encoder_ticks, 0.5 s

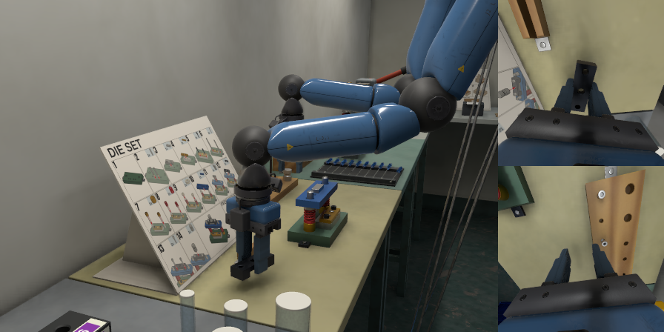R joints -1 8 90 0 -98 108, 487 -206 101, 0 0 -100, 96 -29 0, 42. L joints 11 19 65 0 -84 45, 537 306 45, 0 0 -100, -83 56 0, 30. Torso joints 807. Base. Camera 440 1158 450, 12 -96 -25, -99 -12 0
2033,2138,3075,2047,931,3276,42,2174,2263,2788,2047,1096,2555,30,807,0,0,2048

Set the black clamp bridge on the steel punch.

2033,2138,3075,2047,931,3276,42,2028,2149,3097,2049,900,2767,0,807,0,0,2048
